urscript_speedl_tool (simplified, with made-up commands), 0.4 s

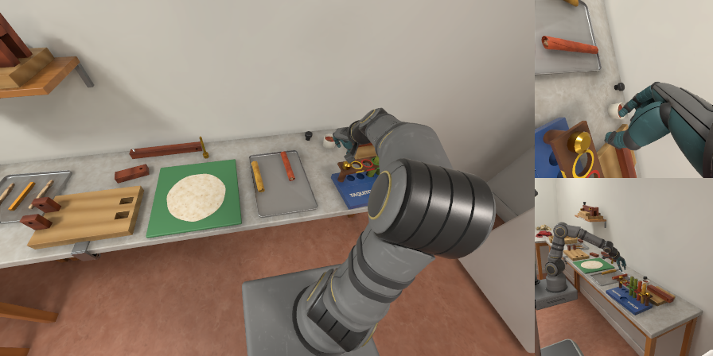R 252 471 524, 34 92 20, -52 1 86, 18, tips 13 18 105, 13 61 106, 6 36 62. Base. Head -10 50. Camera 630, 0 77 64, 100 0 0

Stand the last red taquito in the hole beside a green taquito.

speedl(in_tool([0.081, 0.047, 0.004, -0.30, 0.00, -0.65]), a=5)
rq_move(198)
set_thumb([0.000, 0.000, 0.000])
set_index([0.000, 0.000, 0.000])
set_middle([0.000, 0.000, 0.000])
set_base([0.000, 0.000, 0.000])
set_head([0.00, 0.00])
